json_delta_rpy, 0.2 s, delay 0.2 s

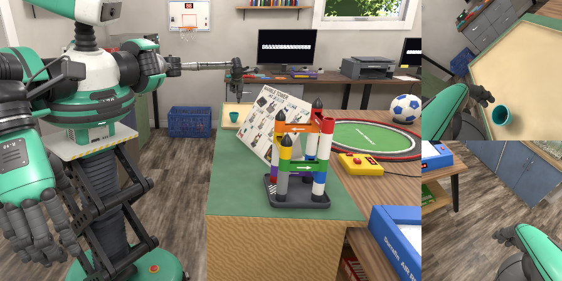R 560 -349 1074, -8 34 -94, 85 -47 -24, 96, tips 15 -12 123, 21 106 124, 4 106 125, -13 107 122, -28 104 102. L 47 841 925, 0 -1 -100, 55 -84 0, 78, tips 15 0 124, 24 -93 126, 6 -94 126, -10 -40 66, -21 -39 59. Base. Camera 944 -488 1338, -59 71 -38, 77 64 0

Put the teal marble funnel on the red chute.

{"left": {"position": {"x": -19.4, "y": 12.7, "z": -21.4}, "rotation": {"roll": 0.0, "pitch": 0.0, "yaw": 2.6}}}
